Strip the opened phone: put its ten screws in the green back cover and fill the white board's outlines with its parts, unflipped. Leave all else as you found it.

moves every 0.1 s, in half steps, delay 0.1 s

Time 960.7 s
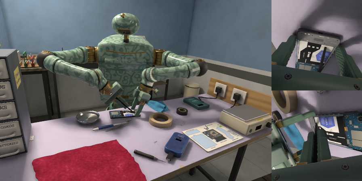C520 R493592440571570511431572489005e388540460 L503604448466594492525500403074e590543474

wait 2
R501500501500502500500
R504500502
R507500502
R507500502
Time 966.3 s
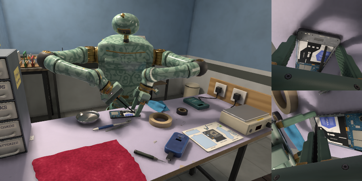C520 R494592440571570510431572489005e389540460 L503604448466594492525500403074e590543474

hold
hold
R501500501500500500500
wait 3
R503500500
R504500502
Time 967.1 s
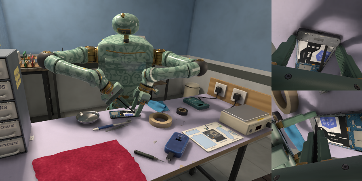C520 R494592440571570510431572489005e389540459 L503604448466594492525500403074e590543474

hold
R504500502
R504500502
hold
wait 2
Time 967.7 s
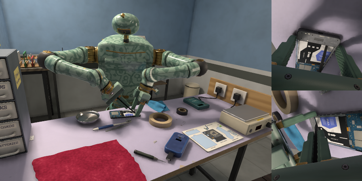C520 R494592440571570511431571489005e389540459 L503604448466594492525500403074e590543474

R504498502
hold
hold
R504498502
R504496502
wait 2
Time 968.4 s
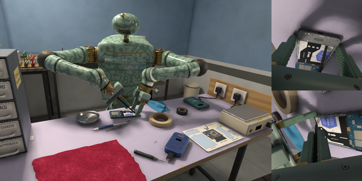C520 R494592440570571510430571489005e390540459 L503604448467594492525500403074e590543474

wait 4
R503496503
R503494503
hold
hold
hold
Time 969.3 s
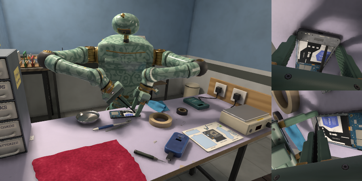C520 R495591441571570510431571489005e390540459 L503604448466594492525500403074e590543474

hold
R497498500
R496498498
R493498498
